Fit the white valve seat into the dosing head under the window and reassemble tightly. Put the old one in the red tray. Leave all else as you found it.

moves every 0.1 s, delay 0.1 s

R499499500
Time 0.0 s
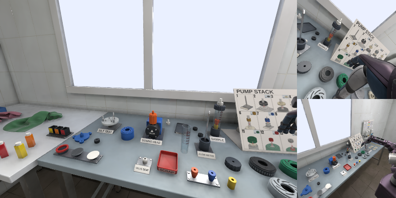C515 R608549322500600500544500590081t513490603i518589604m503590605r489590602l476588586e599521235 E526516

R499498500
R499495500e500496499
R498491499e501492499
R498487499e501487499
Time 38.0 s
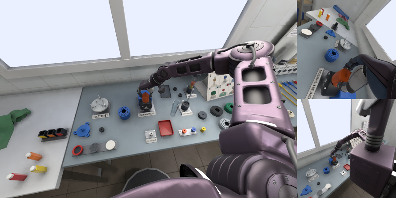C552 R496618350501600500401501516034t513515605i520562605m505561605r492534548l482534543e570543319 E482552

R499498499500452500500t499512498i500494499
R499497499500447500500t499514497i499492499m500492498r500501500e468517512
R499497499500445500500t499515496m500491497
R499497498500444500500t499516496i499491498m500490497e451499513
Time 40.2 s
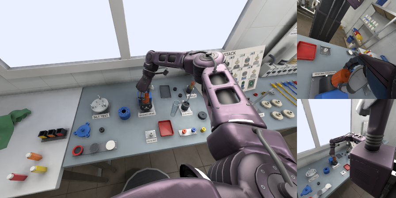C552 R496617350500600500445500417036t513513604i520562605m506562606r492536547l482535542e548554325 E482552

R500499499501536500500t500494500i500507500m500508500r500500501l500499502e532493494
R501500499501547500500r500499503
R501500499500553500500t500498500m500504500r500497504l500498505
R500500499500554501500r500499505l500500503
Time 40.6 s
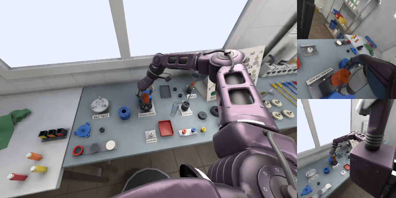C552 R496618350501600500406501466049t513508604i520569605m506570605r492534550l482534545e564550321 E482552

R498500499501547501500t500501500l500500502e517472492
R497499498501540500500r500501503l500500501
R498499499500535500500r500500503l501499503
R499499499500528501500e480460500
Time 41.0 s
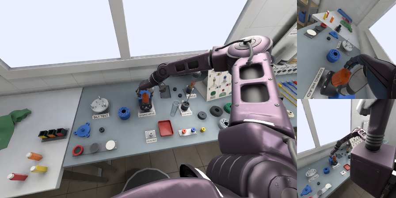C552 R496618350501600501403501525048t513509604i520569605m506570605r492534554l482533548e565536320 E482552

R500499499500521501500e488477499
R500500497499516500500
R500500499499515500500
R500500500500515500500
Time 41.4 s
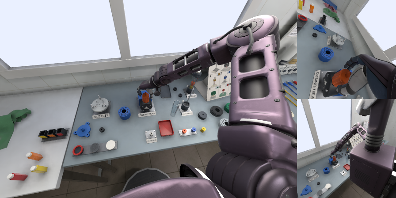C552 R496618350501600500411501546048t513509604i520569605m506570605r492534556l482533550e563530320 E482552

R499499500501515500500
R499499500501515500500
R499500499500519500500e509522499
R499501499500533500500
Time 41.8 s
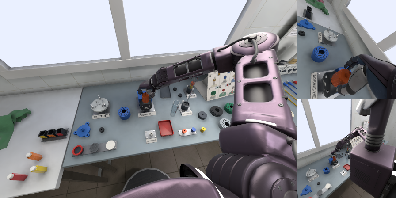C552 R496618350500600500426501567048t513509604i520569605m506570605r492534556l482533550e569540319 E482552

R500500499500547500500
R499499500501555500500e476515511
R498500499501555500500e463500514
R498500498501556500500e447484515
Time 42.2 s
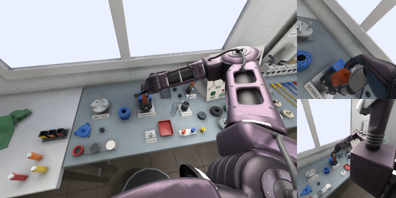C552 R496619351500600500478500598048t513509604i520569605m506570605r492534556l482533550e565548321 E482552

R500501499500555499500e440473511
R500499500500556499500e436468506
R500499499500556499500e436471500
R500498499500556499500e441478496
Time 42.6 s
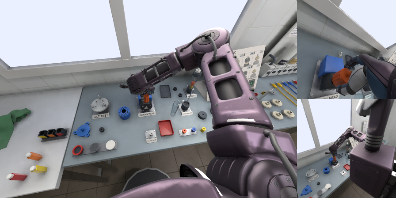C552 R496618350499600500552500585048t513509604i520569605m506570605r492534556l482533550e544538325 E482552

R501499499500556499500e447486493
R500499499500555499500e453491491
R499498499500548500500e461495491
R498498499500529500500
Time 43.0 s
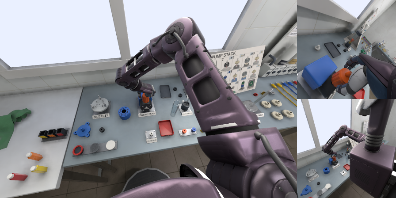C552 R497618350500600500599500517048t513509604i520569605m506570605r492534556l482533550e519532322 E482552

hold
hold
hold
Rt500503500i500497500m500497500
